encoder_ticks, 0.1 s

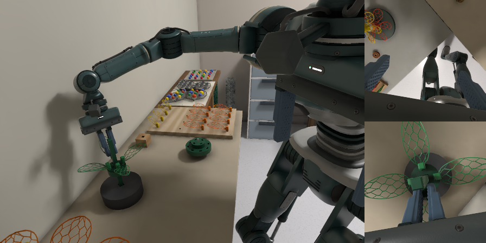R joints 92 33 -105 59 117 -77 94, 575 -215 140, -10 30 -95, 96 29 0, 10. L joints -10 133 32 127 134 -78 48, 312 236 345, 0 0 -100, -1 -100 0, 110. Torso joints 435. Base. Camera 512 404 518, -23 -86 -46, -95 30 -9
3090,2428,857,2723,3378,1170,3118,10,1934,3558,2416,3494,3572,1165,2596,110,435,0,0,2048

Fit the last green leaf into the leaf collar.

3084,2427,858,2720,3376,1174,3115,8,1934,3558,2416,3494,3572,1165,2596,110,435,0,0,2048
